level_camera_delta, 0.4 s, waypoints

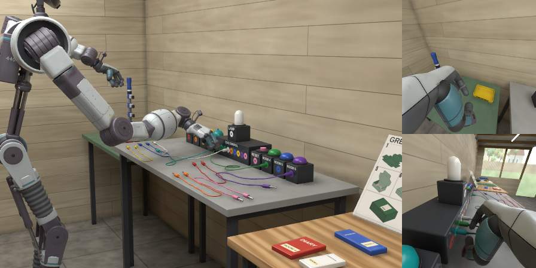R 68 521 2474, 51 86 1, 35 -21 -91, 10, tips 24 37 133, 26 81 135, 9 54 93. L -490 251 3032, 43 88 -18, -39 0 -92, 10, tips 25 -36 133, 26 -80 136, 8 -54 93. Base. Camera 553, 0 17 98, 100 1 0

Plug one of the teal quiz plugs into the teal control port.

R491484498501500500501t500499500i499503501m500500501 L500500500t500500500i500500500m500500500 B500500500
